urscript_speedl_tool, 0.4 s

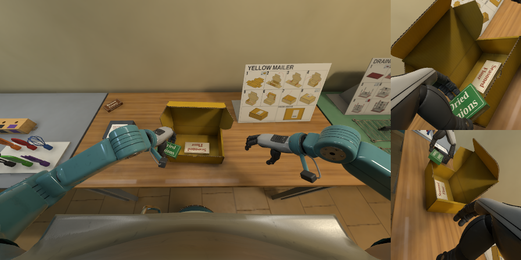R 240 459 211, -1 100 0, -71 -1 70, 71, tips 15 4 125, 21 90 125, 4 89 126. L -109 469 247, 0 100 -1, -36 0 -93, 51, tips 15 -11 125, 22 -77 125, 4 -77 126. Base. Head 0 55. Camera 593, 0 82 58, 100 0 0

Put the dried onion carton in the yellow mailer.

speedl(in_tool([0.000, 0.000, 0.000, 0.00, 0.00, 0.00]), a=5) # right
rq_move(65) # right
set_thumb([0.000, 0.000, 0.000]) # right
set_index([0.000, 0.000, 0.000]) # right
set_middle([0.000, 0.000, 0.000]) # right
speedl(in_tool([0.220, -0.042, 0.002, 0.00, 0.00, -0.65]), a=5) # left
rq_move(160) # left
set_thumb([0.000, 0.000, 0.000]) # left
set_index([0.000, 0.000, 0.000]) # left
set_middle([0.000, 0.000, 0.000]) # left
set_base([0.000, 0.000, 0.000])
set_head([0.00, 0.00])
